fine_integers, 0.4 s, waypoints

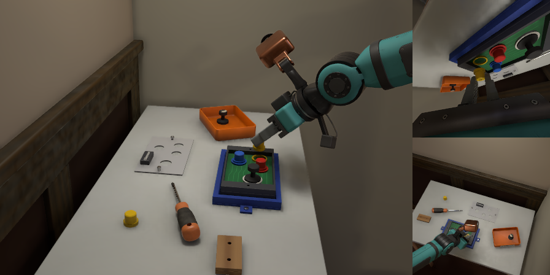R 716 -100 74, 68 -11 -72, 17 99 0, 18. Camera 497 747 470, 34 -84 -42, -92 -39 3
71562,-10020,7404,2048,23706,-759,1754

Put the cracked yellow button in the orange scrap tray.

80492,-21359,8837,7629,22726,-3057,0
